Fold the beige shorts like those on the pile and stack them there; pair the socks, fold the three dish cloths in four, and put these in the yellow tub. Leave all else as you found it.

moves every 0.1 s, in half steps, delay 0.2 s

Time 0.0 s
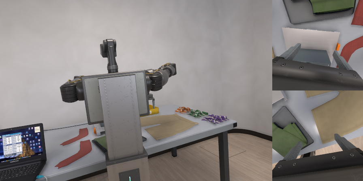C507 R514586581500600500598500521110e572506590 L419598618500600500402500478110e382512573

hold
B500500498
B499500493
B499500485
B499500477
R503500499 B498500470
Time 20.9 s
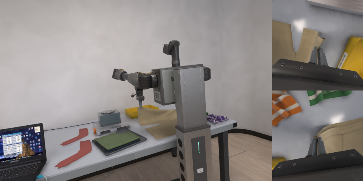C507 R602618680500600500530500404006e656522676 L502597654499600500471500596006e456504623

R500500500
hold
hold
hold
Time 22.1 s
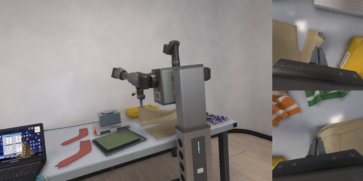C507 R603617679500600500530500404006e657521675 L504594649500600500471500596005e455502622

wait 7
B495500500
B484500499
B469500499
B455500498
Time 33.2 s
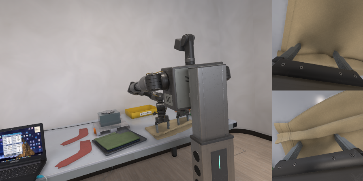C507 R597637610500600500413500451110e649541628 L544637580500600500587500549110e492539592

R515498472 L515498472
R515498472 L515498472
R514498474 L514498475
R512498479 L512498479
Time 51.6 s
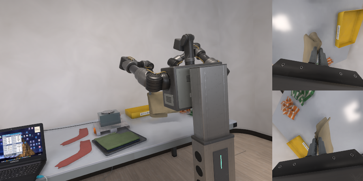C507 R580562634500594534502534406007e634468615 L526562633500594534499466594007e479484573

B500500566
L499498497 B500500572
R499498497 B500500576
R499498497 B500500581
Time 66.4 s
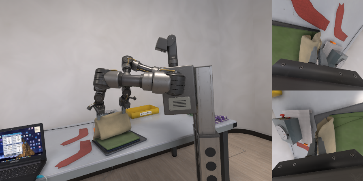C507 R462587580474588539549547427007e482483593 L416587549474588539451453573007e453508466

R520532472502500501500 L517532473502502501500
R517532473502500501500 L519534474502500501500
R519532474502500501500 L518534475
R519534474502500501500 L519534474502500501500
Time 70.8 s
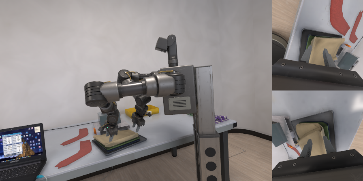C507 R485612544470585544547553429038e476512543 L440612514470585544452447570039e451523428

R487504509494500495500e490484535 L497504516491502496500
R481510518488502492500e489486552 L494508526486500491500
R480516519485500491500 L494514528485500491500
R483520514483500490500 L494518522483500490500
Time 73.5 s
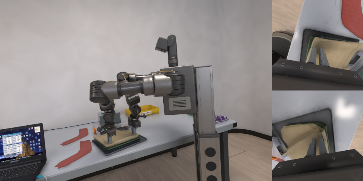C507 R481623547484596523553528420010e471516571 L439623519484596523447473580011e450523451

R502512496 L502510496
R502512496 L503512497
R503512497 L502512496
R503512497499500497500 L503512495
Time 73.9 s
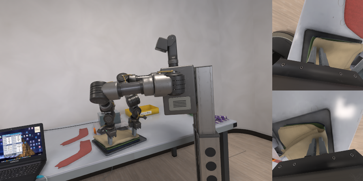C507 R482625546485596522553527420010e471519570 L439625518486596522447474580011e450525451

R503512497 L503512495
R502512496 L504516495
R502512496 L503518495498500499500
R497496501 L497498501
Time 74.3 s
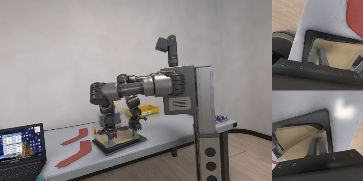C507 R482627546486596522554526420010e471520571 L440627518485596522447473580010e450526451

R497494501500500500497 L497498501
R497496503500500500495
hold
R500500500500500500505
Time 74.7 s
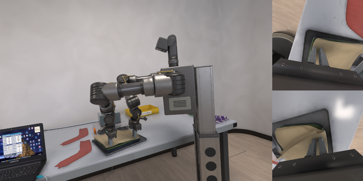C507 R482627546486596522554526420010e471520570 L439626518485596522447474580011e450526451

R501500498500500500509
R500500500
hold
R500496500498500499520 L500498500500500500530
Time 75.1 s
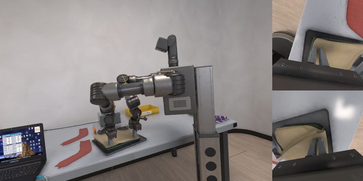C507 R482628546486596522554526420013e471521570 L440627518486597522447474580010e450526451

R501482498 L500484500
R499466497 L499468497
R499454497 L501454494
R497454501 L502452492498500499500
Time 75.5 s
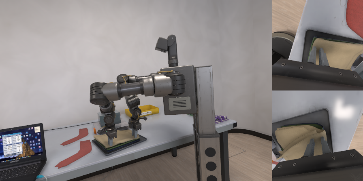C507 R482625546486597522554526420030e471517571 L439625518486597522447474580024e450524450

R490466507496500498500 L502460492496500498500
R479478512493500497500 L502470492495500496500
R464484521492500494500 L500478491495500496500
R452484526494500495500 L498482490495500496500
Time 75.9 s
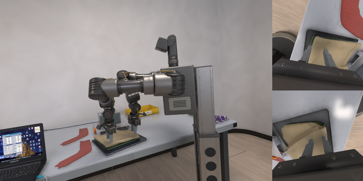C507 R481618546486597521554525419030e471512573 L440617516486597521447475581040e450519449

R442486530494500495500 L499484488495500497500
R437488532493500497500 L499484488495500497500
R432490537493500497500e513488561 L499484488493500497500
R430492540493500497500e513492552 L496486489494500495500
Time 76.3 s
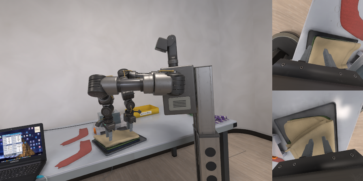C507 R472615550490598516555519418030e473508586 L439613514489598518446479581040e450515448

R430494538493500497500e512494545 L496488489495500496500
R433498535493500497500e510500536 L497488488495500496500
R437498532493500497500 L498484486493500497500
R437500530493500497500 L499482484493500497500
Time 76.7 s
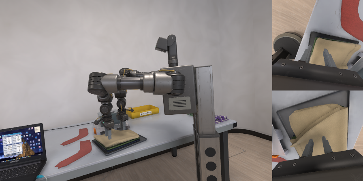C507 R457613559493599510555512418030e476507599 L439610512492599513445484582040e450512448

R435504531493500497500 L500482485492500494500
R432508532493502497500 L499484484492500494500e504478506
R433508531494500495500 L496484485492500494500
R438510529495500496500 L497484483492500494500
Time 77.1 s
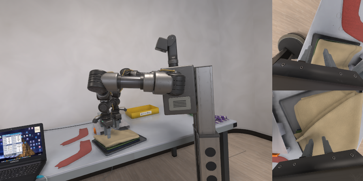C507 R446613564496600506555507417030e476508602 L439607509494599509445489583040e451509449

R447514524495500497500e496534500 L499484482492500494500
R460520519495500497500 L499484484491500496500
R477532516495500497500 L498488486493500497500
R488538512 L499490488
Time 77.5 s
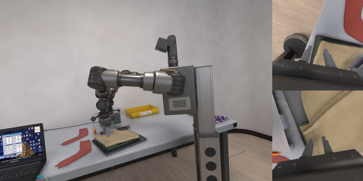C507 R433615570499600502555502417030e476513601 L438604506498600504445496583040e451505450

R495540506 L500492491
R497532501 L499494493
R500518500
hold
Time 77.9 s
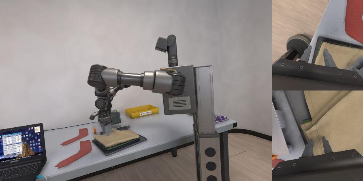C507 R429622573501600499555499417030e475520600 L438601503500600500445500583040e452503450

hold
hold
hold
hold
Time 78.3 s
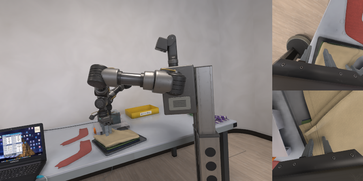C507 R429625573500600499555499417030e475522599 L438601503500600500445500583040e452503450

hold
L503498499
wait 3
R503500499
R505500503
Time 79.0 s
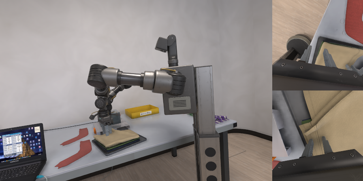C507 R429625573500600499555499417030e475522599 L438601503500600500445500583040e452503449

R509500504
R510500507
R510502507
R512502508
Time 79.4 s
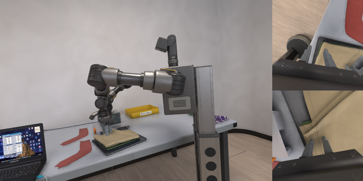C507 R431625573500600499555499417030e475522600 L438601503500600500445500583040e452503449

R513502506
R510502507
R510502507 L500500500
R510502507
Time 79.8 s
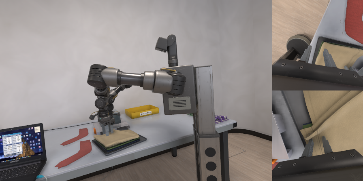C507 R433625575500600499555499417030e476521603 L438601503500600500445500583040e452503449

R510502507
R511502505
R513504506502500501500
R512504508
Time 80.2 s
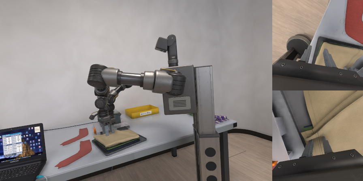C507 R435626576500600499555499417030e477521605 L438601503500600500445500583040e452503449

R512502508
R510502507
R510504507
R510506507
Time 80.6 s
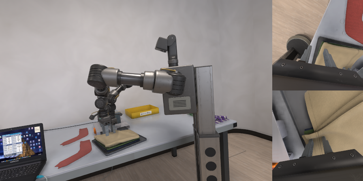C507 R437626577500600500555500417030e477521607 L438601503500600500445500583040e452503449

R508506506
R508508506
R509510504
R507512503
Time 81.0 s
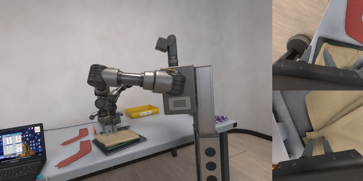C507 R438627578500600500555500417030e478521609 L438601503500600500445500583040e452503449

R500500500
hold
hold
hold
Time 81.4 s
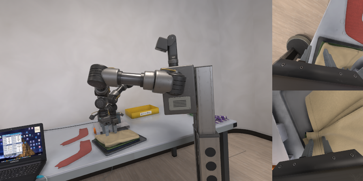C507 R439628579499600500555500417030e478522610 L438601503500600500445500583040e452503449

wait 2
R502488501
R502474501
R502456501
R503448497
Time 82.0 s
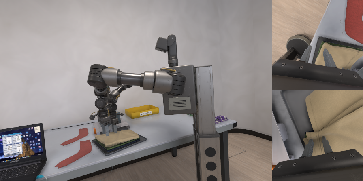C507 R439626579500600500555500417030e478521610 L438601503500600500445500583040e452503449

R508444493
R517446488
R525448483
R530450479
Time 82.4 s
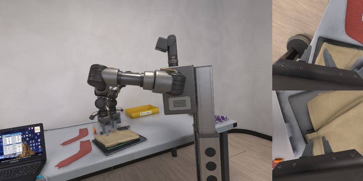C507 R440616578499600500555500417030e480515612 L438601503500600500445500583040e452503449

R527462480
R523474484
R513486491499500497500
hold
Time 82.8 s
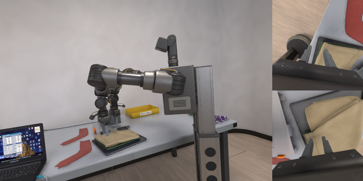C507 R446608574499600500555501417030e481508614 L438601503500600500445500583040e452503449

hold
hold
hold
hold
R505502498500508500500 L510502498500508500490
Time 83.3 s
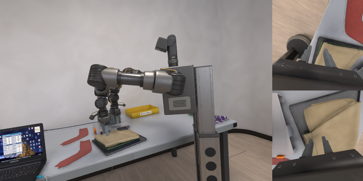C507 R447606574500600500555500417030e482507614 L438601503500600500445500583040e452503449

R511502494500516500500 L520506496500518500500
R518502491500528500500 L532508493500528500500
R520500490500534500500 L542510491500534500500
R523502489500538500500 L544512490500536500500
R523502489500538500500 L544512490500538500500
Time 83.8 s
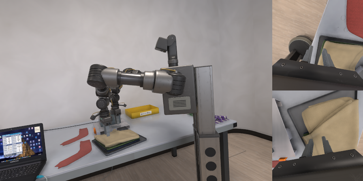C507 R449607573501600500546500411030e482507614 L441602502500600500454500589030e452503449

R525504489500536500500e501502503 L544512492500538500500
R523502489500536500500 L544512490500538500500
R524502487500538500500 L544512490500536500500
R524502487500538500500 L544510490500536500500
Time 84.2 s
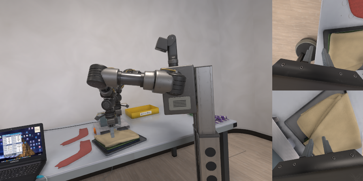C507 R453607570500600500522500402030e482509616 L450604500500600500479499598030e452503447

R525504489500536500500 L544510490498538499500
R525502489500538500500 L544512490498538499500e500500509
R523502489500538500500 L544512492500538500500e500502509
R523502489500538500500 L544512492500538500500e499500506
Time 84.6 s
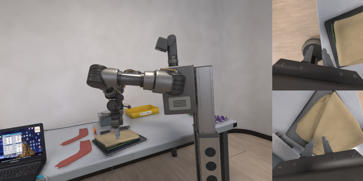C507 R458608568500600500495500400030e482510616 L459607498499600500505500600030e451504447

R523504489500536500500 L544512490501538498500e500504509
R523502489500536500500 L544512490501536498500
R523502489500538500500 L544512492500536500500
R525502489500538500500 L544512490500538500500
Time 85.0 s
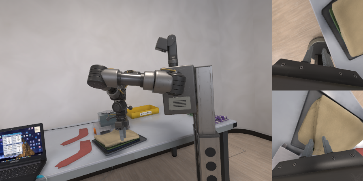C507 R463608565500600500466500406030e482512617 L469609496500600500534500594030e451504450

R525502489500538500500 L544512490500538500500
R525502489501538498500 L544512490500538500500
R524504487501538498500 L544512490498538499500
R523504489500536500500 L543512489498538499500
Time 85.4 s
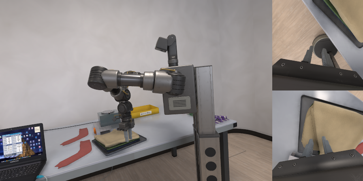C507 R467609564499600500445499416030e482513616 L477612494500600501555500584030e451506452

R523502489500536500500 L544512490500538500500
R525502489500538500500e496498494 L546512491500538500500
R524502487500538500500 L544512492500536500500
R524502487500538500500 L544512492500536500500
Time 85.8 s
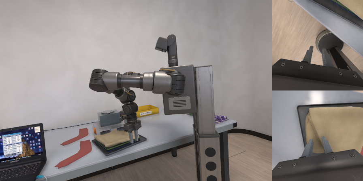C507 R472609561500600500426500433030e481515616 L485614492500600500575500566030e451509456

R523502489500538500500 L544512490500538500500e504516535
R522502490500536500500 L542510491500538500500
R519502491500528500500e495496491 L535508492500530500500
R514502493500520500500e496494489 L525506494500520500500
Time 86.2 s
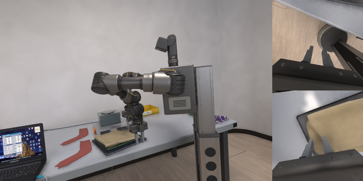C507 R477610559500600500410500456030e480516614 L494617491500600500590500544030e452513463

R506500496500512500500e498492495 L512504497500510500500
R503500499
R500500500
hold
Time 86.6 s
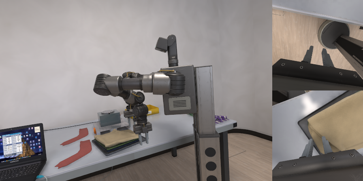C507 R480610558499600500405500470030e480515612 L500618489500600500596500530030e453516468

L502500501
B500500503
B501500513
B501500528
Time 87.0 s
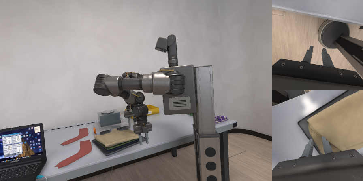C507 R480610558500600500404500470030e480515612 L500618489500600500596500530030e453516468

L499500497 B502500543
R498500495 B503500556
L500500496 B503500566
B503500573
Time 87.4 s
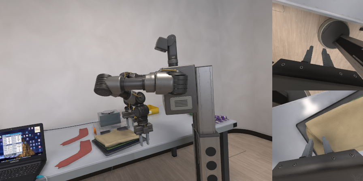C507 R476610551500600500407500464030e472515605 L501618485500600500593500536030e455516460

R501498498500498500500 B503500575
B504500577
B504500574
B503500569
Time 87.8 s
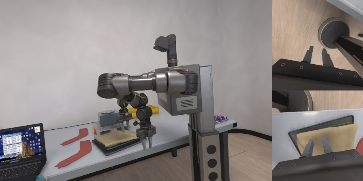C507 R467610531500600500416500445030e453515583 L505618470500600500584500554030e465516437

B503500560
B502500548
B502500535
R500500504 B501500519
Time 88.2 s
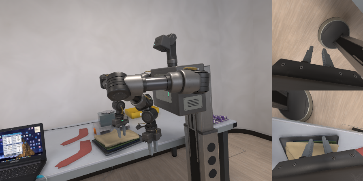C507 R463610509500600500429500430030e438515557 L512618458500600500572500570030e480516417

B502500507
R500500504500502500500 L498500504 B509500500
R499500502 B520500499
B531500500
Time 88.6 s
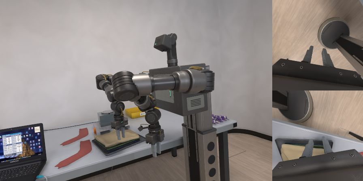C507 R462610502500600500434500425030e433515548 L515618454500600500567500575030e485516411

B541500501
B550500501
B558500501
B565500502
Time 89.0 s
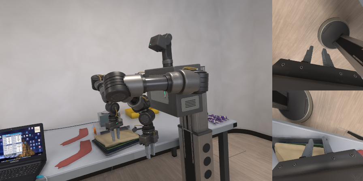C507 R452610498499600500433499425030e424515544 L504618450500600500567500575030e475516407

B567500502
B570500502
B570500501
B569500501
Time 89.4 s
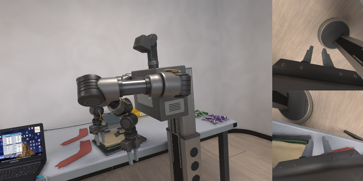C507 R428610488500600500434500425030e399515534 L480618440500600500566500575030e451516397

B564500501
B559500501
B551500501
B543500501
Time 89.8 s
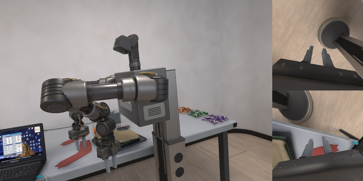C507 R401610477500600500434500425030e373515523 L454618429500600500566500575030e425516386

R504498502 B533500501
B522500500
B510500500
hold
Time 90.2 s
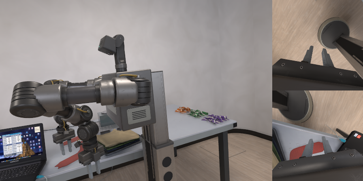C507 R384610470500600500434500425030e356515516 L436618422500600500566500575030e408516379

hold
hold
hold
hold
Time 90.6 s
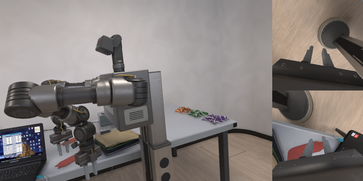C507 R382610469500600500434500425030e353515515 L435618421500600500566500575030e406516378

hold
hold
hold
B501500496
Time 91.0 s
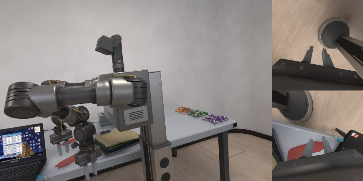C507 R382610469500600500434500425030e353515515 L434618421500600500566500575030e406516378

B504500489
B508500478
B512500468
B515499459
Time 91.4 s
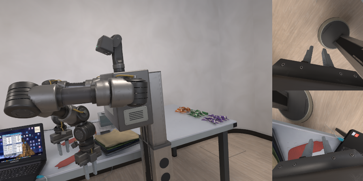C507 R381610470499600500433500426030e353515516 L434618421500600500567500574030e404516379

R498500504 B518499451
L499500502 B521499443
L499500502 B524499436
B526498429
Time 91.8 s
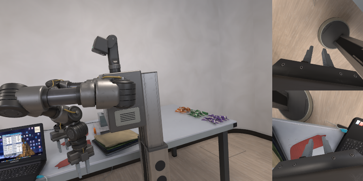C507 R376610480500600500425500434030e353515529 L422618426500600500575500566030e388516387

B529498423
B530498421
B531498418
R502500501 B531498415
